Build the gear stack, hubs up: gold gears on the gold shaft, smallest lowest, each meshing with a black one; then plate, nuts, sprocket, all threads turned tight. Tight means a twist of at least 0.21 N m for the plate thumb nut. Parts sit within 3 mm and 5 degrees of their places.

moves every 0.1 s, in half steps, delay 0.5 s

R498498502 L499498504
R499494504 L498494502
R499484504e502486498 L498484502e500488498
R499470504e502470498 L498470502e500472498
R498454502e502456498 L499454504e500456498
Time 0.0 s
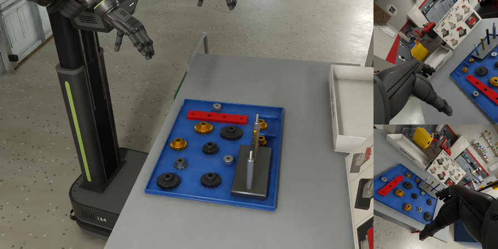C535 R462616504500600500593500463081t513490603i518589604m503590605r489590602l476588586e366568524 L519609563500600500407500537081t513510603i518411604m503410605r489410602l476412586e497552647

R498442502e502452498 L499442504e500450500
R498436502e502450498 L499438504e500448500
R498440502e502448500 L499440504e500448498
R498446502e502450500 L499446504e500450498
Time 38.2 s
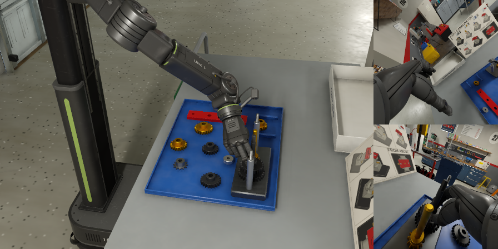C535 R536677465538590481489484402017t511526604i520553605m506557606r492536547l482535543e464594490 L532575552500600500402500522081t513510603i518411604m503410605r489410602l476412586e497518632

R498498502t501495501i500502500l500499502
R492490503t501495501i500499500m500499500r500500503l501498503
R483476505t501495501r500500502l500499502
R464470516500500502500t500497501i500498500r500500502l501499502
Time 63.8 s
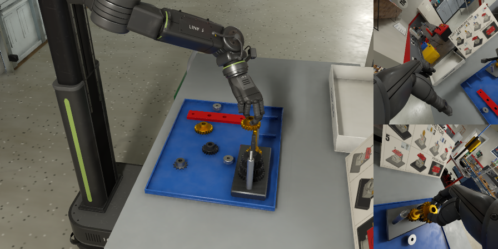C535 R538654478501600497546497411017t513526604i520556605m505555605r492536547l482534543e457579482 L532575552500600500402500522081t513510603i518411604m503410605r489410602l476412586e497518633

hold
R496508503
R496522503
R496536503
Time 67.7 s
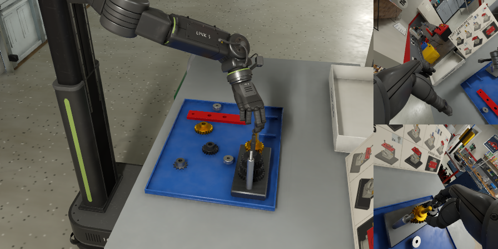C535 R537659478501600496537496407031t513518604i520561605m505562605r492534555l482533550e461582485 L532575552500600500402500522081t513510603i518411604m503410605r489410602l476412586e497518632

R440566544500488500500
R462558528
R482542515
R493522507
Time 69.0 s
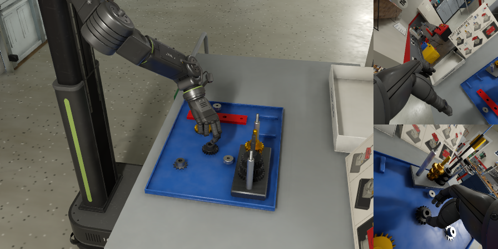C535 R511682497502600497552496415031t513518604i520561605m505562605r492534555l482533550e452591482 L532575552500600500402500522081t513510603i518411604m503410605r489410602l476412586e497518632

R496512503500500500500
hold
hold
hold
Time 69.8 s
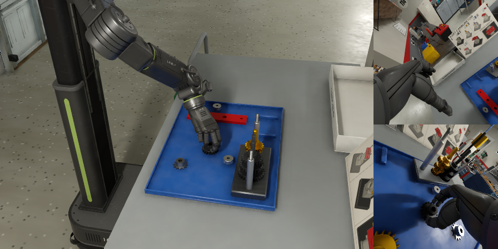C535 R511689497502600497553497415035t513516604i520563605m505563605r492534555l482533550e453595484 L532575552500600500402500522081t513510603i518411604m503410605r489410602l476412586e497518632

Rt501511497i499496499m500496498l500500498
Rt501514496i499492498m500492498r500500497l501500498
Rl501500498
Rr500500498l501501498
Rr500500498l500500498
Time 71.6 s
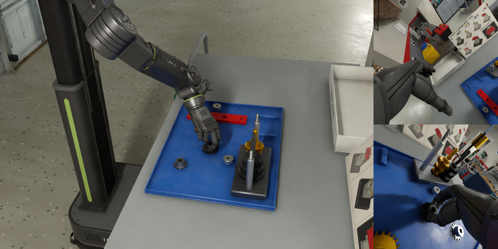C535 R511688497502600497553497415018t513525604i520556605m505555605r492534548l482534543e453595484 L532575552500600500402500522081t513510603i518411604m503410605r489410602l476412586e497518632

R558402428500510500500e503454493
R559408426500512500500
R561414424498512500500
R561424424498512500500
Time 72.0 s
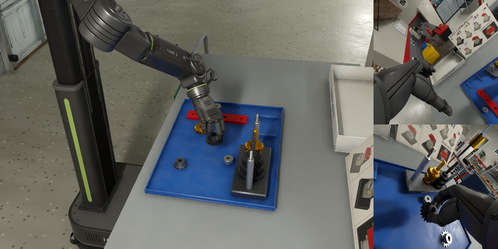C535 R514676492502600497550497414018t513525604i520556605m505555605r491535547l482535543e450587480 L532575552500600500402500522081t513510603i518411604m503410605r489410602l476412586e497518633

R552446433498510498500
R539476451498508498500
R524496472498506498500
R510502488
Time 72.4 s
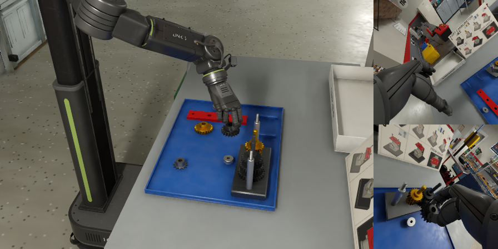C535 R525659479501600498544498410018t513525604i520556605m505555605r491536547l482535543e450579479 L532575552500600500402500522081t513510603i518411604m503410605r489410602l476412586e497518633

hold
hold
hold
hold
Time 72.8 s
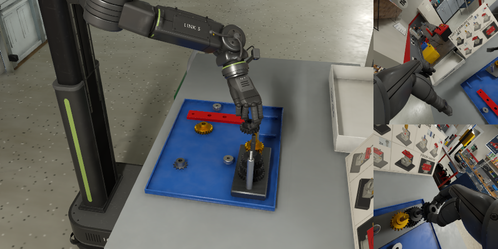C535 R535649466501600498538497408018t513525604i520556605m505555605r491536547l482535543e455577480 L532575552500600500402500522081t513510603i518411604m503410605r489410602l476412586e497518633

R499510504
R499522504
R499538504
R499544504
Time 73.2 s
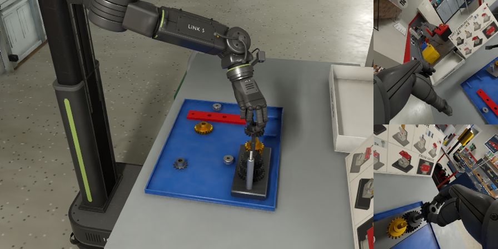C535 R537649464501600497537497407018t513525604i520556605m505555605r491536547l482535543e456577481 L532575552500600500402500522081t513510603i518411604m503410605r489410602l476412586e497518633

R497550505
R496550503e521522515
R496544503
R499532504
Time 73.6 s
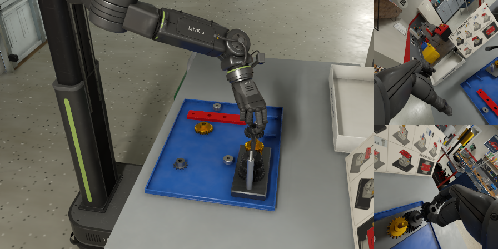C535 R537651464501600497537497407018t513525604i520556605m505555605r491536547l482535543e457578482 L532575552500600500402500522081t513510603i518411604m503410605r489410602l476412586e497518633

R499518504
hold
hold
R496496503
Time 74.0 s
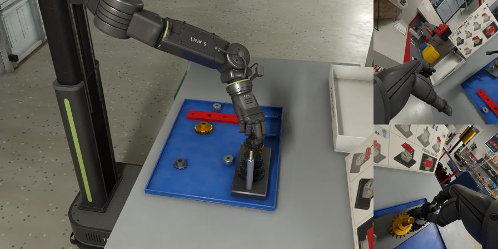C535 R537661464501600497537497407018t513525604i520556605m505555605r491536547l482535543e459582484 L532575552500600500402500522081t513510603i518411604m503410605r489410602l476412586e497518633

hold
Rt500509498i500496499m500495498
Rt500503500i500499500m500498500
Rt500499500i500501500m500501500
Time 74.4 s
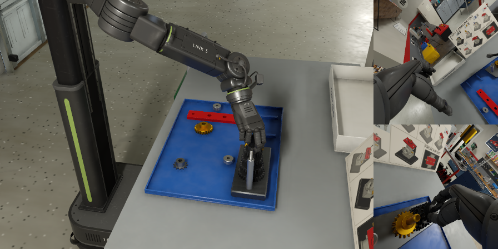C535 R537666464501600497537497407018t513525604i520556605m505555605r491536547l482535543e461585485 L532575552500600500402500522081t513510603i518411604m503410605r489410602l476412586e497518633

Rt500499500i500501500m500501500
R498498502t500498500i500502500m500502500
Rt500498500i500502500m500502500
Rt500497500i500503500m500503500
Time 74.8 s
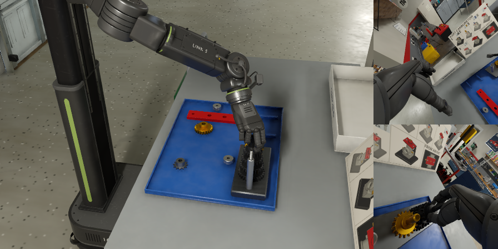C535 R537666464501600497537497407018t513525604i520556605m505555605r491536547l482535543e460585485 L532575552500600500402500522081t513510603i518411604m503410605r489410602l476412586e497518633

Rt500497500i500502500m500503500r500499501l500500501
Rt500497500r500498503
Rt500497500i500501500m500502500r500499505l500498504
R496494503l500499503
R490482500i500501500r500500502l501499505
R477472497r500500502
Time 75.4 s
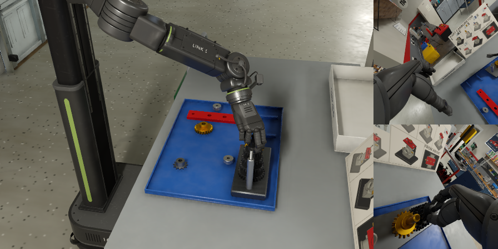C535 R537666464501600497537497407026t513521604i520560605m505559605r491536547l482535543e461585485 L532575552500600500402500522081t513510603i518411604m503410605r489410602l476412586e497518633

R451474497500496500500l501499502
R430484507500490500500r500500502l500500501
R427502540500480500500t500499500r500500502l500500501
R439516576500472500500l500500501
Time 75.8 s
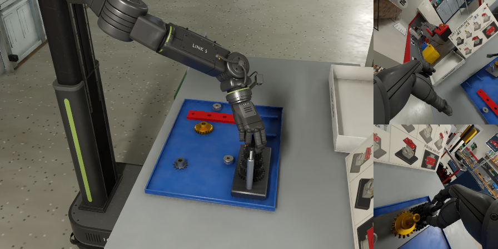C535 R536665464501600497537497407031t513518604i520561605m505562605r491534552l482534546e460585485 L532575552500600500402500522081t513510603i518411604m503410605r489410602l476412586e497518633

R453524602502466502500e476504492
R461526613502464502500r500500501e487504496
R464528617500464502500e494508499
R464528617500464500500e503516504
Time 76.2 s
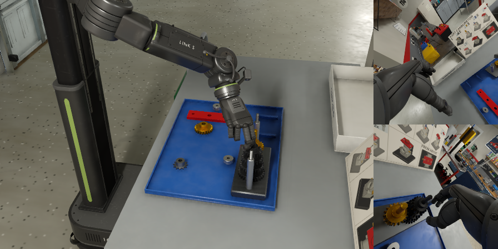C535 R528662464502600497540496409031t513518604i520561605m505562605r492534554l482533549e453582480 L532575552500600500402500522081t513510603i518411604m503410605r489410602l476412586e497518633

R461528615502464500500e507516505
R461528615502464500500
R461528613502464500500
R463528613500464502500
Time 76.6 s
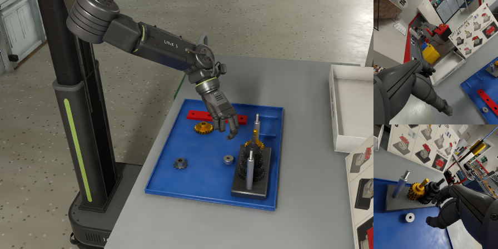C535 R519666482502600497558496419032t512517604i520561605m505562605r492534555l482533550e446582477 L532575552500600500402500522081t513510603i518411604m503410605r489410602l476412586e497518633

R466530605500468502500
R472534591502472500500e527530520
R480538564502480500500e525526518
R487536536
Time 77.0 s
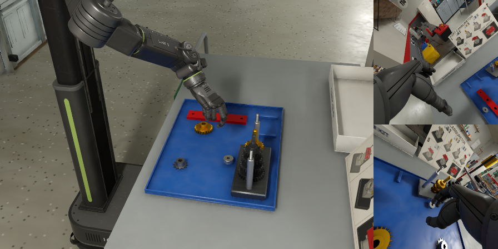C535 R513671502503600497575496434032t512517604i520561605m505562605r492534555l482533550e446584478 L532575552500600500402500522081t513510603i518411604m503410605r489410602l476412586e497518632

R494524515
R497512507
hold
R498498502
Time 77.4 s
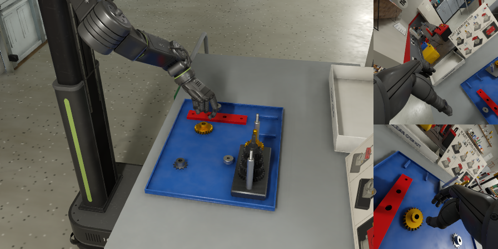C535 R508677520503600498586496450032t512517604i520561605m505562605r492534555l482533550e450590481 L532575552500600500402500522081t513510603i518411604m503410605r489410602l476412586e497518632

hold
hold
hold
R498510502t500499500i500502500m500501500
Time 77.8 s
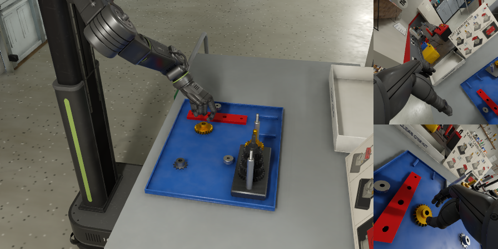C535 R507682523503600499588497452032t512517604i520561605m505562605r492534555l482533550e453593483 L532575552500600500402500522081t513510603i518411604m503410605r489410602l476412586e497518632

R500522502
R500528502498498498500m500501500
R498526502
R498522502
R498520502500500500500
hold
R498504502
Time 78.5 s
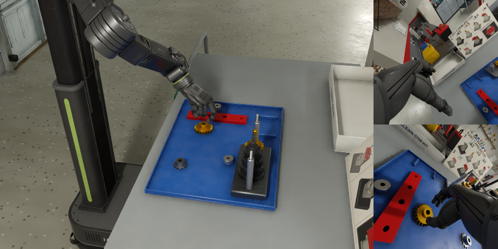C535 R507683523503600499588497452034t512516604i520563605m506562605r492534555l482533550e453594484 L532575552500600500402500522081t513510603i518411604m503410605r489410602l476412586e497518632

hold
hold
Rt500502500i500498500m500497500
Rt500508500i500492500m500492500
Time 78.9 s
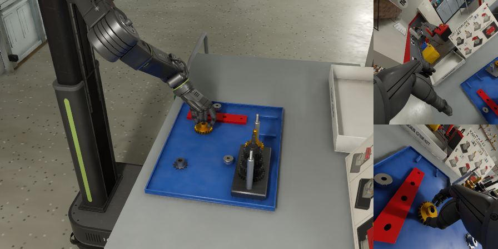C535 R507688523503600498588496453034t512516604i520563605m506563605r492534555l482533550e454597485 L532575552500600500402500522081t513510603i518411604m503410605r489410602l476412586e497518632

Rt500504500i500495500m500496500
Rt501505499m500498499r500500499l500500499
Rt500500501i500499500m500498500r500499500l501500500
Rt500502500i500496500m500495500r500500501
Rt500502500r500500501
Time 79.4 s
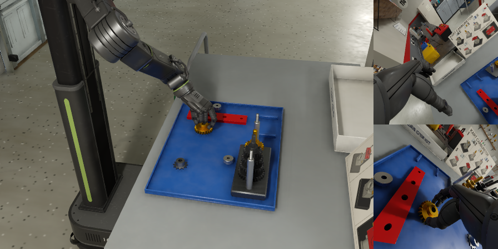C535 R507689523503600498588496453034t512516604i520563605m506562605r492534555l482533550e454598485 L532575552500600500402500522081t513510603i518411604m503410605r489410602l476412586e497518632

Rt500505500i500498500m500501500
Rt500503499m500498499
Rt501508498i499496499m500495498r500500498l500500498
Rt501511496i499494498m499492497
Rt501508498m499494498r500500497l500500498
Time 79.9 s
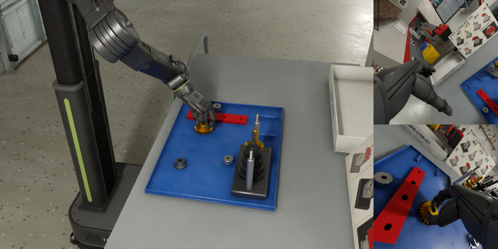C535 R507689523503600498588496453022t513522604i520557605m506556605r492533555l483533550e454598485 L532575552500600500402500522081t513510603i518411604m503410605r489410602l476412586e497518632

Rt501509498l500500498
Rr500500498
R498498502i499495499r500500498l501500498
Rr500500498
hold
Rr500500498l500500498
R498496502
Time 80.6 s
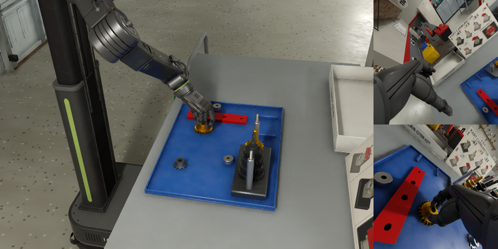C535 R507689523503600498588496453018t513524604i520555605m505554605r492534553l482533547e454598485 L532575552500600500402500522081t513510603i518411604m503410605r489410602l476412586e497518632

R498488502
R500476500t500509498r500501498l500501499
R508456489500504500500e498470488
R518442473500510500500
R535430452500518500500
R548424434500526500500t501512496i499494498m500495498r499501499l500501499
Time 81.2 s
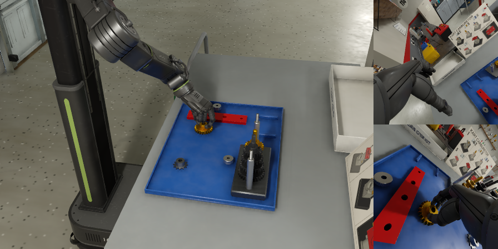C535 R507689523503600498588496453018t513524604i520555605m505554605r492533549l482533544e454598485 L532575552500600500402500522081t513510603i518411604m503410605r489410602l476412586e497518632

R557422422500530500500t501513496i499493498m500494498
R560424418500530500500t501514496e498454488
R561428414500530500500r500501500e503462493
R563432413500532500500e510468498
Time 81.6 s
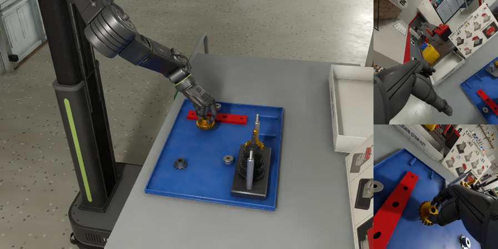C535 R509681520503600498586496450018t512524604i520555605m505554605r492534548l482534544e453593483 L532575552500600500402500522081t513510603i518411604m503410605r489410602l476412586e497518632

R563434411498534498500e521472505
R565438409498534498500
R563444411498532498500
R558454418500530500500
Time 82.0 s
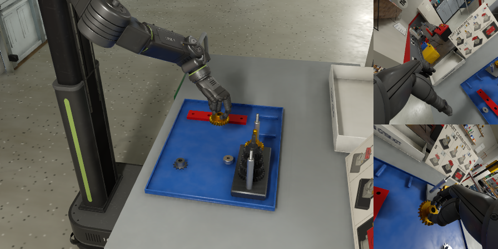C535 R519668505503600498576497435017t512525604i520555605m505554605r491535547l482535543e451585480 L532575552500600500402500522081t513510603i518411604m503410605r489410602l476412586e497518632

R545476438498524500500
R530496459498516498500
R515504479498508498500
hold
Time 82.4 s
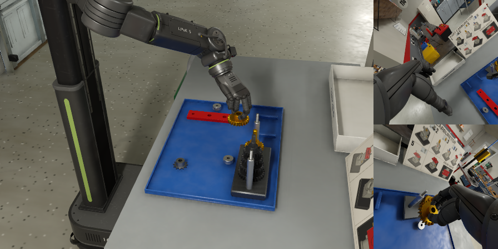C535 R531657488502600497561497421017t512525604i520555605m505554605r491536547l482535543e453580480 L532575552500600500402500522081t513510603i518411604m503410605r489410602l476412586e497518633

hold
hold
hold
R497510505
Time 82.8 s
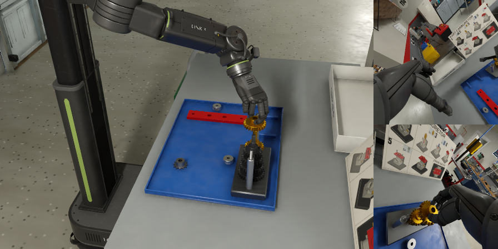C535 R540654477502600497549497413017t512525604i520555605m505554605r491536547l482535543e458579483 L532575552500600500402500522081t513510603i518411604m503410605r489410602l476412586e497518633

R496522503
R496534503
R496538503
R496532503500504500500
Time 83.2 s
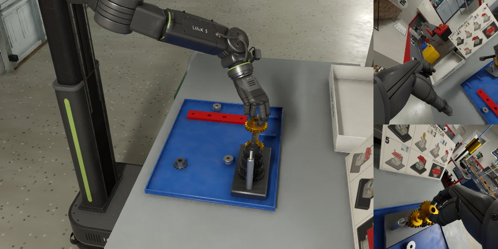C535 R540654476502600497548496413017t512525604i520555605m505554605r491536547l482535543e459579483 L532575552500600500402500522081t513510603i518411604m503410605r489410602l476412586e497518633

R496522503500508500500e520510513
R498514502500510500500
R498510502498512498500
R498508502498512498500
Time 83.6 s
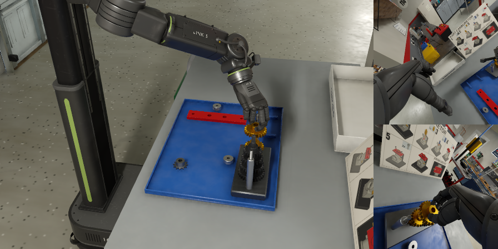C535 R540659476502600497548496413017t512525604i520555605m505554605r491536547l482535543e460581484 L532575552500600500402500522081t513510603i518411604m503410605r489410602l476412586e497518633

R496508503500510500500
R498504502500506500500
hold
hold
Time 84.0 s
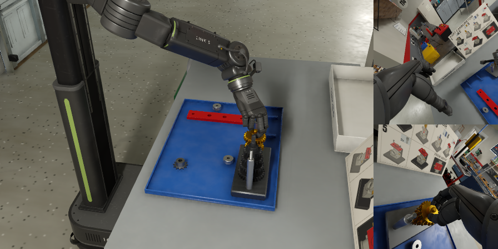C535 R540664476502600497544497410017t512525604i520555605m505554605r491536547l482535543e462583486 L532575552500600500402500522081t513510603i518411604m503410605r489410602l476412586e497518633

hold
Rt501507498i499496499m500497499
Rt500499500i500499500m500499500
Ri500501500m500501500
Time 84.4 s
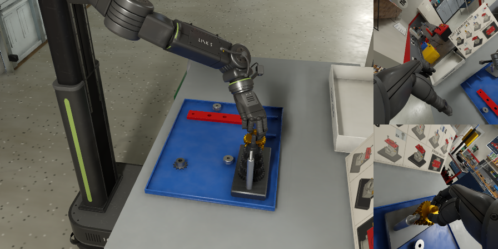C535 R540665476502600497539496408017t512525604i520555605m505554605r491536547l482535543e464585487 L532575552500600500402500522081t513510603i518411604m503410605r489410602l476412586e497518633

Rt500499500i500502500m500502500
Rt500499500i500503500m500503500
Rt500497500i500503500m500503500
Rt500491500i500508500m500508500r500500501l500499503
Rt501486500i500513500m500513500r500498505
Rt501487500m500512500l500498505
Rr500499503
Rr500500502l500500502
Rt500499500r500500502l501500501
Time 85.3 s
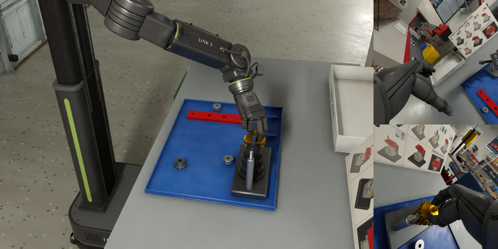C535 R540665476502600496539496408025t512521604i520559605m505558605r491536547l482535543e464585487 L532575552500600500402500522081t513510603i518411604m503410605r489410602l476412586e497518633

Rl501500501
Rr500500502l500500501
R495488505500498500500r500500502l500500501
R491468507500496500500l500500501
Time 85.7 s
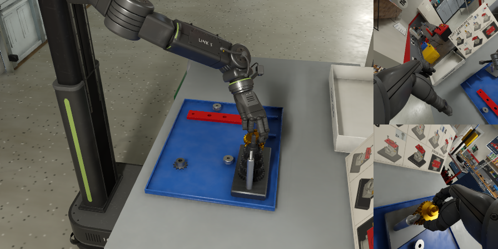C535 R540665476502600496539496408051t513507604i520571605m505571605r492534552l482533548e464585487 L532575552500600500402500522081t513510603i518411604m503410605r489410602l476412586e497518633

R483456519500484500500
R467458537500466500500
R454468554500448500500
R449478561500440500500
R451488564500436502500e443482472
R457496563500434502500e452486479
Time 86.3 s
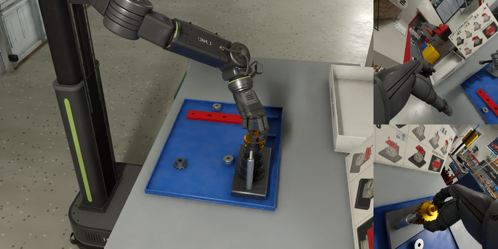C535 R539663477502600496540496409052t512507604i520571605m505571605r492534555l482533549e463584486 L532575552500600500402500522081t513510603i518411604m503410605r489410602l476412586e497518633

R465502562502432502500e459492484
R471510561502434502500e468498489
R477514558502434500500e476494492
R481518558502434500500
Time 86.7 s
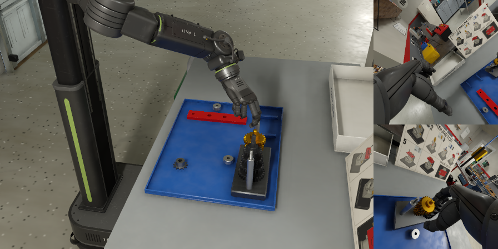C535 R533657484503600496563495423052t512507604i520571605m505571605r492534555l482533550e452580480 L532575552500600500402500522081t513510603i518411604m503410605r489410602l476412586e497518633

R485522557502434500500
R487526557500434500500
R489528556500432500500
R491528556500432502500
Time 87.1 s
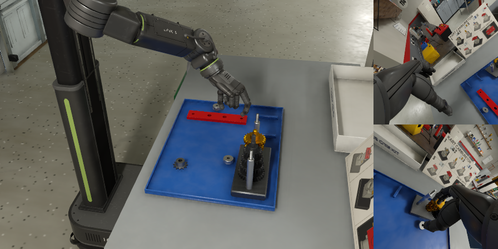C535 R526657495503600498589496455052t512507604i520571605m505571605r492534555l482533550e444578477 L532575552500600500402500522081t513510603i518411604m503410605r489410602l476412586e497518633

R491528556502434502500
R491528556502434500500
R492524550502440500500
R494518541500452498500
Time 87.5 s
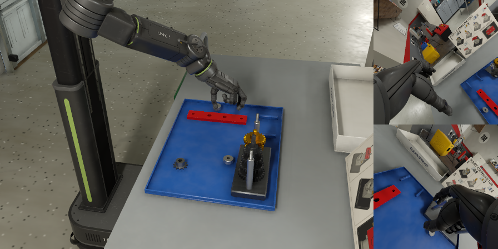C535 R523661505504600499600496495052t512507604i520571605m505571605r492534555l482533550e443578476 L532575552500600500402500522081t513510603i518411604m503410605r489410602l476412586e497518633

R495514533500460498500
R493514531500464500500
R491518536498456502500
R489522546498446502500e545514529 Le504504497
